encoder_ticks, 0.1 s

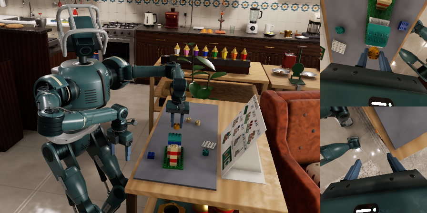R joints 96 42 -102 124 -92 80 -7, 354 -130 86, 0 0 -100, 100 0 0, 75. L joints 94 37 -88 96 -86 94 -7, 479 156 154, -1 0 -100, -91 -40 1, 30. Torso joints 370. Base. Camera 1086 -1015 811, -48 79 -39, 85 53 3
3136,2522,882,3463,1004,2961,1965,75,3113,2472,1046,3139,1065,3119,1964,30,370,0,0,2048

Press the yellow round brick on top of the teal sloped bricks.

3136,2522,883,3463,1005,2961,1965,75,3111,2410,1046,3094,1061,3113,1981,19,370,0,0,2048
